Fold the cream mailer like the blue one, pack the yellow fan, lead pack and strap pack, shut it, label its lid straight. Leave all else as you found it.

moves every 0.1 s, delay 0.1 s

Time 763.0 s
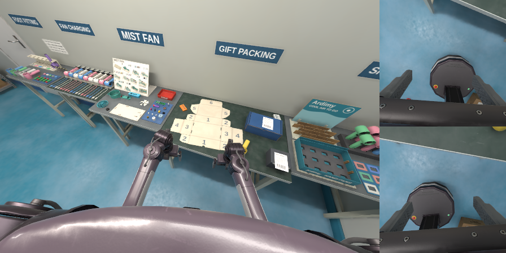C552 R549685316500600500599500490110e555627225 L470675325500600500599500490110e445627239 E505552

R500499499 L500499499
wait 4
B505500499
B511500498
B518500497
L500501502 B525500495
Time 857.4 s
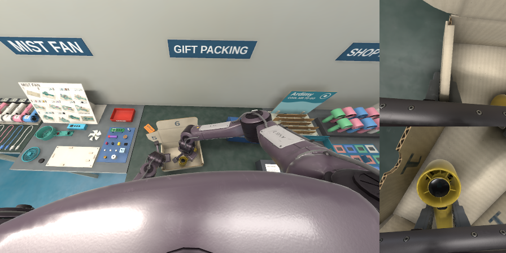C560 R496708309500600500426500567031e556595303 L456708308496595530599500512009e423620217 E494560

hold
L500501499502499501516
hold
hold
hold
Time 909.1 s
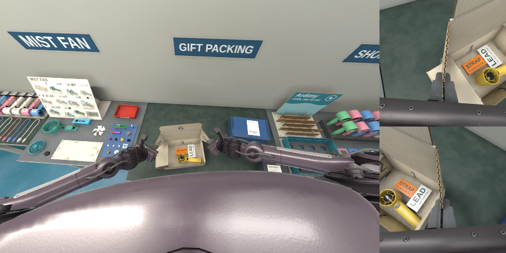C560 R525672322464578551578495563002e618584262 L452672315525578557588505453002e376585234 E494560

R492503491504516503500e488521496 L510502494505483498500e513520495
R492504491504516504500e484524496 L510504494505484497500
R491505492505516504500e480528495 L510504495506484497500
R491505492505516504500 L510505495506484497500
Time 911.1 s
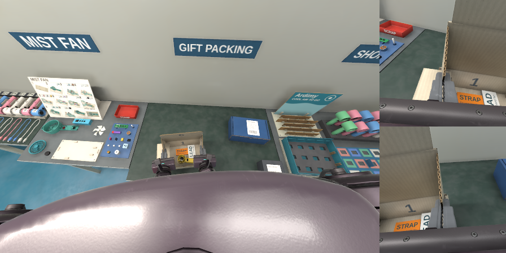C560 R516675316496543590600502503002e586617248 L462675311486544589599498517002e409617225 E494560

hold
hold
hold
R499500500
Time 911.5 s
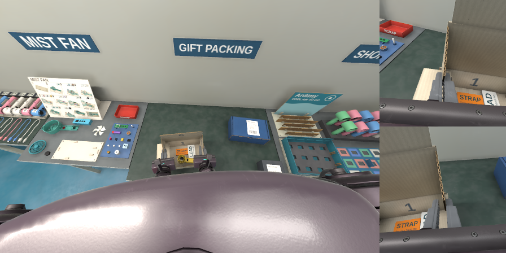C560 R516676315496545589600503503012e586617248 L462675310486544589599498517002e409617225 E494560

hold
R499500500498499500500 L500503499497501498500
R499498501492499499500e508496498 L500501501495501498500
R499496502487498498500e511494496 L500500502492500498500
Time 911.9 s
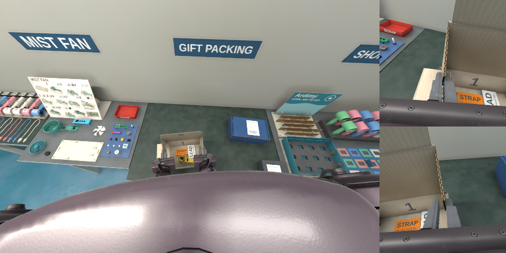C560 R516676316495547588600503504012e587617248 L462675311486545588599497517002e409616225 E494560

R499495503484498498500e513493501 L501498503490500498500
R499495503482498498500 L501498504489501499500
R499495503482498498500 L500498505489501498500
R498495503482498499500 L500499504489501498500
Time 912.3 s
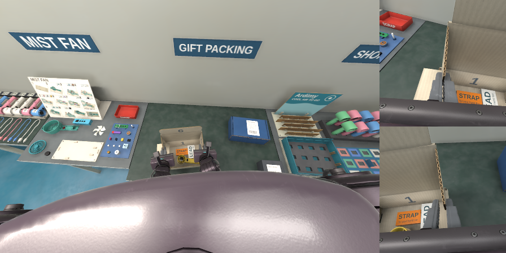C560 R516674317495568573600501506012e592614249 L462673313487556582598498517002e406615226 E494560

R498495503483498499500 L500500503489501498500
R499495502485498498500 L500501502491501499500
R500497500 L501502500494501499500
R500498499498499500500
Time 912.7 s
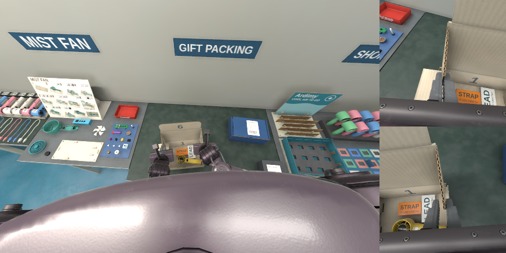C560 R516672319495584555600501508012e595612249 L462671315488565575598499517002e404614228 E494560

hold
hold
R499500499
R499500499500500500488 L501504498497501499540
L501504498497500499540
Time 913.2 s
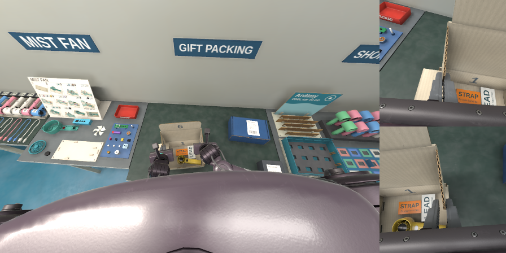C560 R516672318494584554600501509012e595612248 L462671315488565575599499517002e404614228 E494560

L501504498497500499540
L501503499498501499540
L501500499499500499540
L501500498500500499540
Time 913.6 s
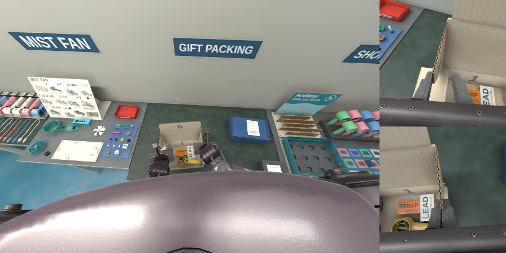C560 R516672318495584554600500509002e595612248 L462672314488567574599499517041e404614228 E494560

L501500498500500500540
L501500499500500500540
L501499500500500500533
hold
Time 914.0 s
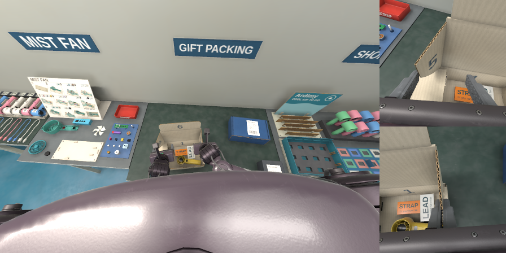C560 R516672318495584554600500509002e595612249 L462672314488567573599498517092e404614228 E494560

hold
hold
hold
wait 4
L501495493
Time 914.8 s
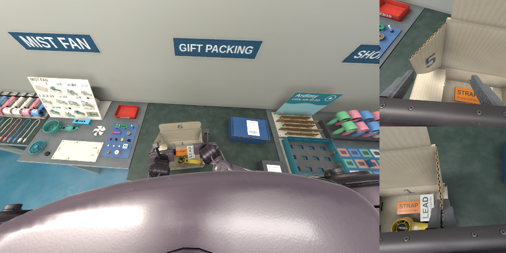C560 R516672318495584554600500509002e595612249 L462672314488567573599498517103e404614228 E494560

L502486484
L496484479499501496500
L485488480498503490500
L476494486497504486500
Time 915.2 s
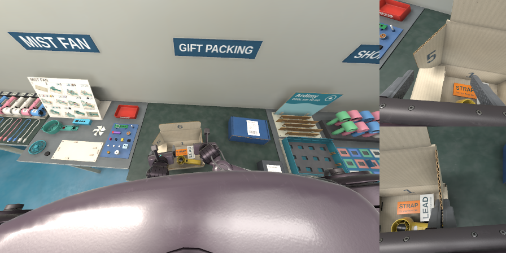C560 R516672318495584554600500509002e595612249 L462668309491568573599496516103e401612225 E494560

L472501491496505484500
L470505493496505483500
L471505493495505483500
L472505493495505483500
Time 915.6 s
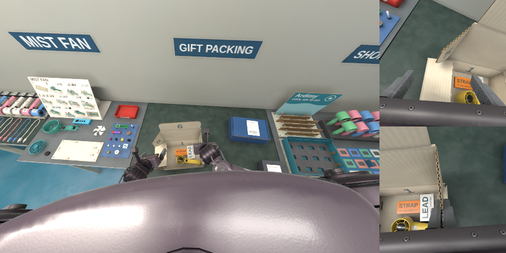C560 R516672318495584554600500509002e596612249 L451667305511571569596475511103e379589223 E494560

L473505494495505483500
L476507495495505483500
L480510497495505483500
L485513500496505484500
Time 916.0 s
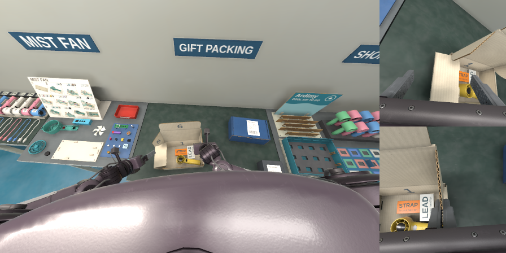C560 R516672318495584554600500509002e596612249 L439670302534570562587451507103e370570225 E494560

L491515501496505484500
L498519503496505483500
L503522505496505483500
L508524506496505484500e512533511
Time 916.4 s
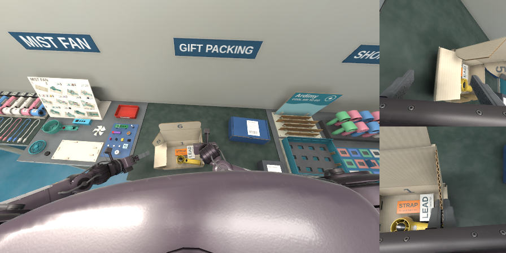C560 R516672318495584554600500509002e596612249 L434677303556563554573431505103e371573226 E494560

L510524507496505484500
L510522507496504486500
L509518505496503489500
L506511503498502493500
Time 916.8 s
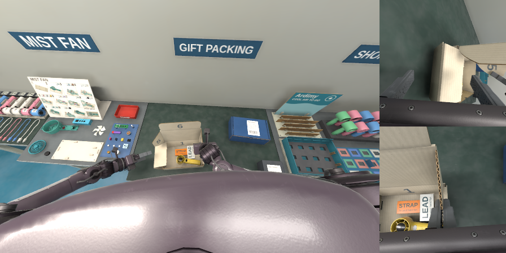C560 R516672318495584554600500509002e596612248 L437688306573550546554416505103e378587231 E494560

L503504500
hold
L501499499500500500500
hold
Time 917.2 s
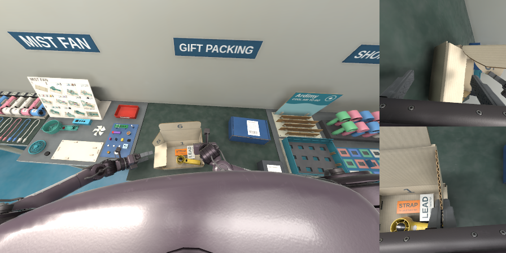C560 R516672318495584554600500509002e596612248 L439691307577546544549413506103e380592233 E494560

hold
L501499499
hold
R501500499
L502499499
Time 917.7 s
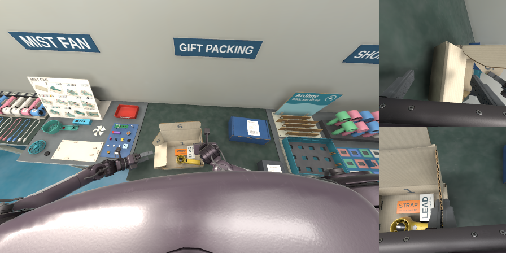C560 R516672318495584554600500509002e596612248 L439691307577546544548413506103e380592234 E494560

hold
hold
L502500499500501501460
L511502500501501502460
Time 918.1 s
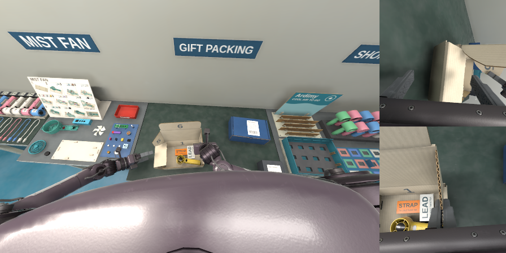C560 R516672318495584554600500509002e596612248 L439691307577546543549413506103e380592234 E494560

L520503501501501503460
L526502501501501504500
L528500501501502505500
L526498501500501507460
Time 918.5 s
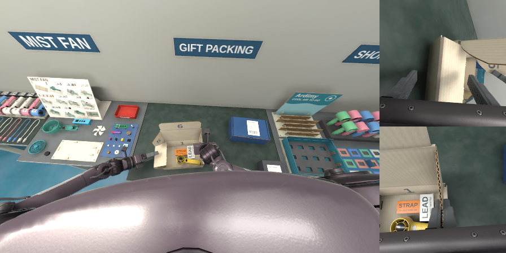C560 R516672318495584554600500509002e596612248 L448692308576549543553415504085e382594234 E494560

L523495501499500509472
L520496500499500510500
L519498500500500510500
L512499500500500506500
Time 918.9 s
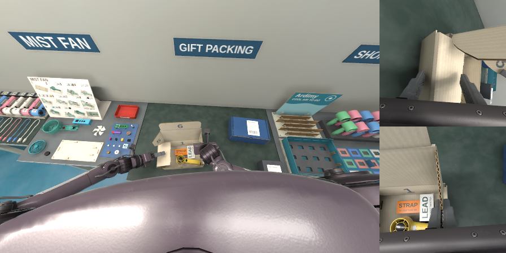C560 R516672318495584554600500509002e596612248 L457691309568560542564423504061e382594235 E494560

L505498500500500502500
hold
R500499498
hold
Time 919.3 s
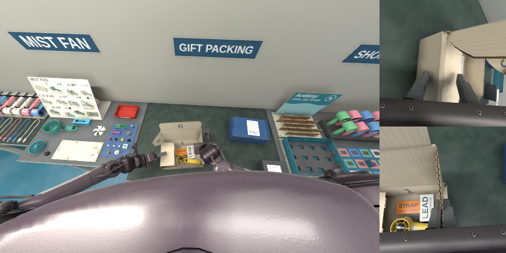C560 R516672318495584554600501509002e596612248 L459691309566563542567426504050e382594235 E494560

hold
L503502500500500507500
L505504500499500514500
L506505499499500517500
L506507499499500518500
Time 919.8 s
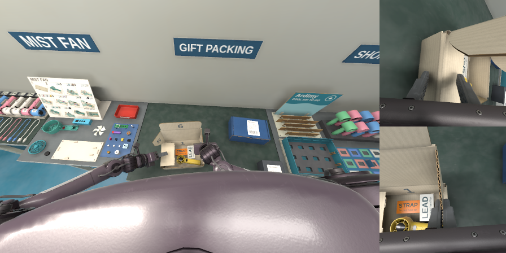C560 R517672318495584554600500509002e596612248 L460692309559569541575434505050e382594236 E494560

L505508499499500519500
L505509499498500519500e510510512
L504510499498500519500
L504511499499500519500
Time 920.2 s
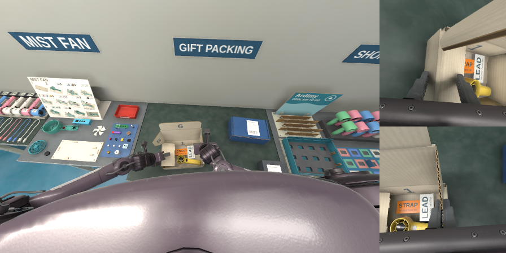C560 R516672318495584554600500509002e596612248 L461695309538584540590457506050e385598239 E494560

L503512499499500519500
L502513499498500519500
L499516499496501518500
L494516498494500517500
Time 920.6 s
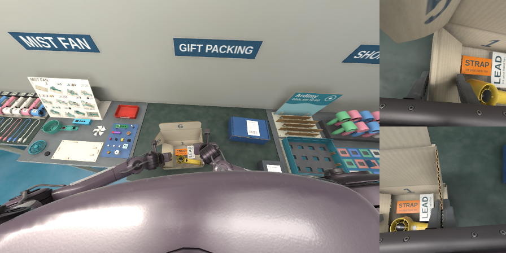C560 R516672318495584554600500509002e595612248 L463700309512592538599484506050e392604243 E494560

L492515498494500516500
L491513499496500514500
L494508498498500508500
hold
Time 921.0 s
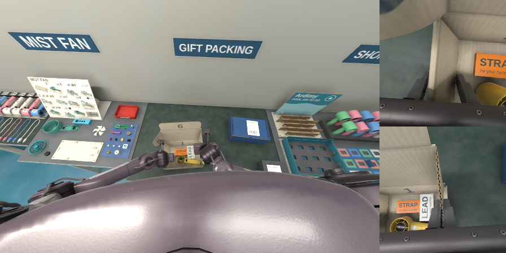C560 R516672318495584554600500509002e595612248 L460707309490594531599509506050e400610248 E494560

hold
hold
hold
L499500500
L498501500
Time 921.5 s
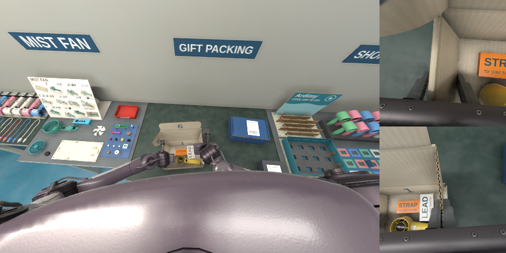C560 R516672318495584554600500509002e595612248 L459708309488594531599511506050e401610249 E494560

hold
hold
L498500500500500500460
L497499500500501500460
L496499500500501499460
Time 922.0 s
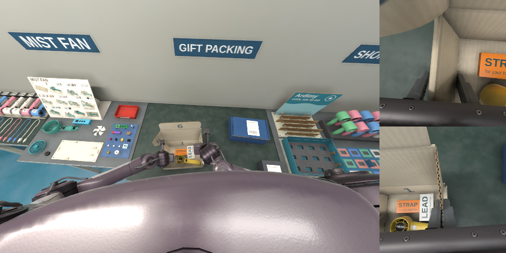C560 R516672318495584554600500510002e595612248 L459708309488595530599511506050e401610249 E494560

L497499499500500497500e494496501
L498499499501500495460e493495500
L500499499501501495490
L502499499501500495493
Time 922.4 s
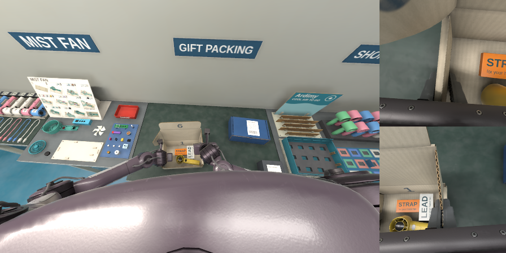C560 R516672318495584554600500509002e596612248 L457707309492595530600507505015e399609248 E494560

L500500499501500496495
L500499500501500498495
L500499499500499500486
hold
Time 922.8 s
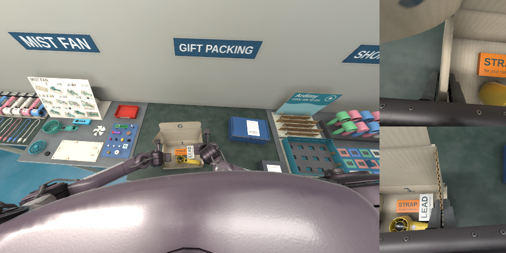C560 R516672318495584554600500509002e596612248 L458707309499595531600500505011e397608247 E494560

hold
hold
L500500499500500500500
hold
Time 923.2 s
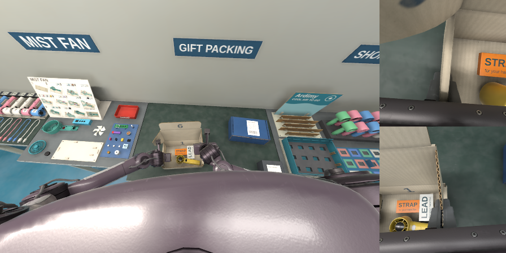C560 R516672318495584554600500509002e596612248 L458707309498595531600500505008e397608247 E494560

hold
L500499499500500500510
hold
L500500499
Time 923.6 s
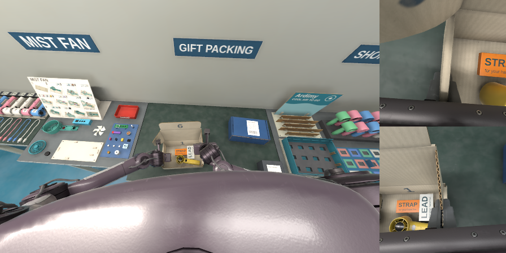C560 R516672318495584554600500509002e596612248 L458707309498595531600500505008e397608247 E494560

L500504499
L500509499
L499512499500500500491
L498515499
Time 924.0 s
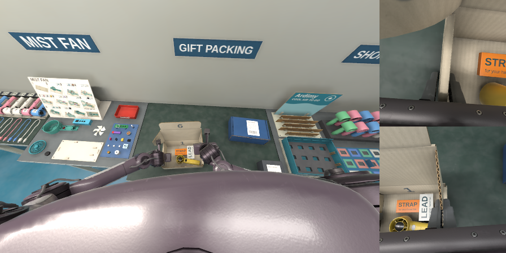C560 R516672318495584554600500509002e595612248 L458709310499595531600500505018e398608247 E494560

hold
L498512499501499501500
L497508500
L498503500
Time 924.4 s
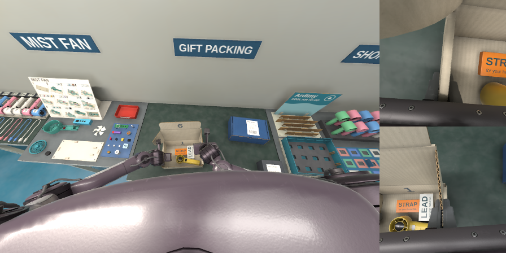C560 R516672319495584554600500509002e595612249 L458709310499596529600499505011e398609248 E494560

L499502500
L499502500
hold
hold
L499502500502501501516
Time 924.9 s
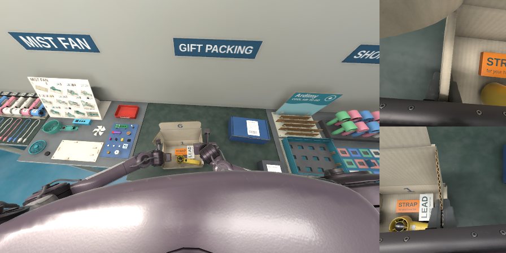C560 R516672318495584554600500509002e595612248 L458709309499596529600500505010e398609247 E494560

hold
hold
hold
hold
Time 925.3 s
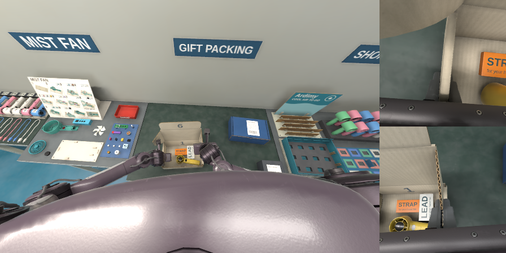C560 R516672318495584554600500509002e595612248 L458709309498596529600500505012e398609247 E494560

L499503500502500500500
hold
hold
L499502501504501503500
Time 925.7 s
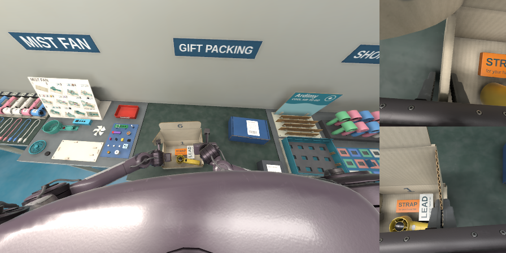C560 R516672318495584554600500509002e595612248 L458709310499595530600500505026e398608247 E494560

L498499505510502506500
L498498506512502507500
L498500505511501507500
L498504503509501506500
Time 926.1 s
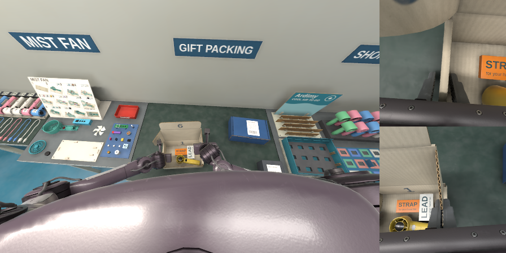C560 R516672318495584554600500509002e595612248 L457707312493592539600506503026e397607249 E494560

L500508501
L500511499
hold
hold
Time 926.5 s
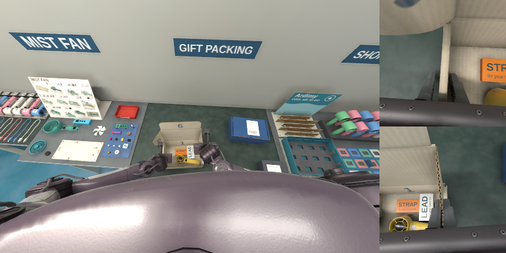C560 R516672319495584554600500509002e595612249 L456707313490589545599510503026e397607251 E494560

hold
hold
hold
hold
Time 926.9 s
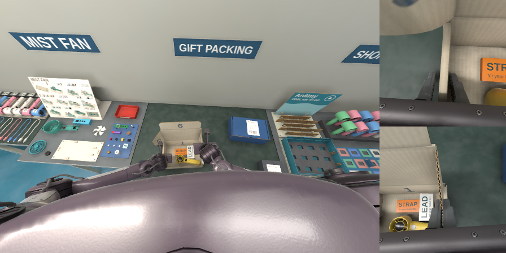C560 R516672319495584554600500509002e595612249 L456707313490589544600510503026e397607251 E494560

L500512500
L500514500
L500514500
hold
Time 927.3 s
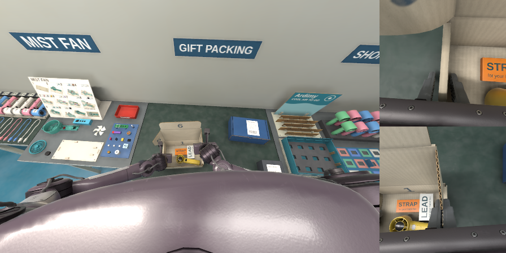C560 R516672319495584554600500509002e595612249 L456707313490589544600509503026e398607251 E494560

hold
L500513500
L500508500
L499502500
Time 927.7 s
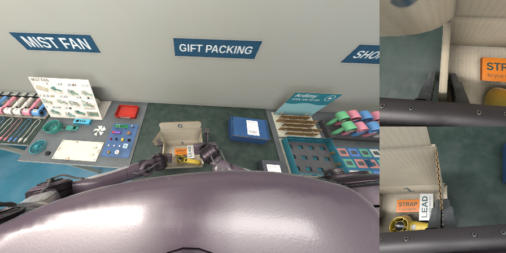C560 R516672319495584554600500509002e595612249 L456707313490589544600509502026e397607251 E494560

L499496500e498497506
L500492500
L500492500
hold
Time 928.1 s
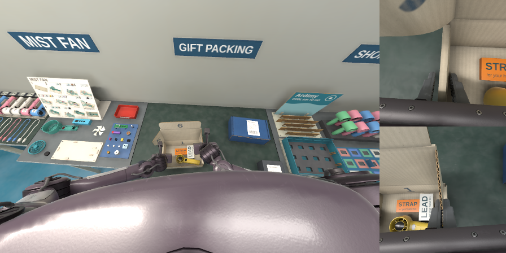C560 R516672318495584554600500509002e596612248 L456705312489588546599510503026e396606251 E494560

hold
hold
R499500499500500501534 L502488493501500500540
L504475486500500500540
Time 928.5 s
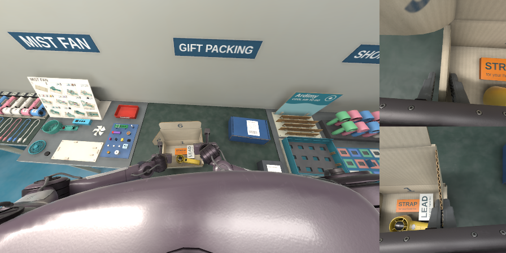C560 R516672318495584554600500509002e596612248 L456704312489588547599511503026e396606251 E494560

L505464480500500500540
L510459477500500499540
R500499498 L526469481498500496540
R500498497 L542485488495500492535e513514493
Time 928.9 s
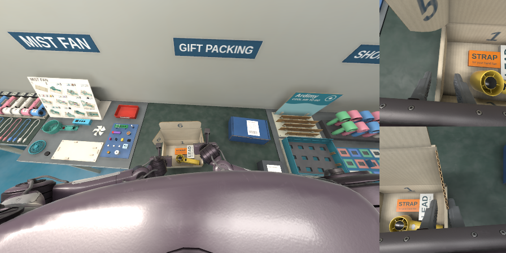C560 R516672318494584554600501509026e596612248 L460688303491588546600509503048e390601249 E494560

R501491493 L549498493494500489500e523523489
R502484488500501499500 L547507497494500489500
R503488480498502497500 L532520502494500489500
R504498474495503494500 L516530506495500490500
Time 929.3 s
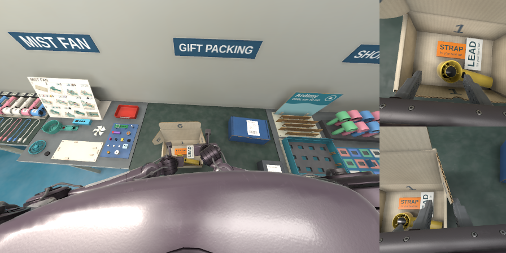C560 R516668315496584554600500508036e597610251 L480689301505592538600494503075e398609244 E494560

R502516475493503492500 L507533506496500492500
R500532482494503492500 L504528506497500494500
R498541490 L502515504498500496500
R497543498499501499500 L501504500
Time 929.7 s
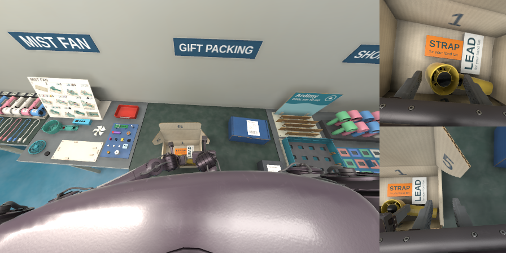C560 R517677306506588547599491504036e593611260 L484701304514594532599483504075e406614241 E494560

R499539504499500500500
R501534510
R502531513e490506489
R502529514
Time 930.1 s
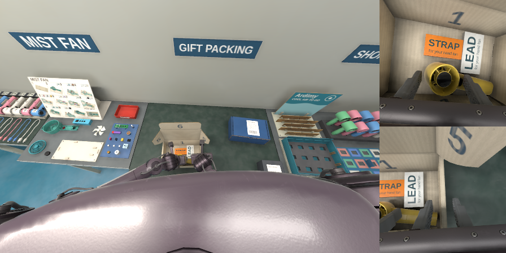C560 R517694310507589546599490504036e587617249 L484702305515594532598483504075e406615242 E494560

R502526513
R502521510
R501511505
hold
